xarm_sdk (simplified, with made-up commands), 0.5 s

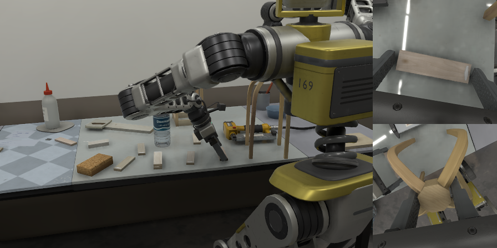R 325 -109 279, 0 0 -100, -44 -90 0, 43. L 391 37 18, -17 -47 -87, -94 34 0, 110. Base. Camera -669 630 539, 87 -38 -33, -41 -91 -2
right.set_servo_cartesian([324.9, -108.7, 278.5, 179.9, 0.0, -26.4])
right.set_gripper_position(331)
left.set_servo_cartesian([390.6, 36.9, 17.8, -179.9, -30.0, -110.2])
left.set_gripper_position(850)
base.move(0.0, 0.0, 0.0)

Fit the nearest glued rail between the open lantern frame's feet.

right.set_servo_cartesian([324.9, -108.8, 279.3, 179.9, 0.0, -26.4])
right.set_gripper_position(260)
left.set_servo_cartesian([390.8, 37.2, 25.0, -179.9, -29.8, -111.0])
left.set_gripper_position(716)
base.move(-0.2, 0.0, 0.0)
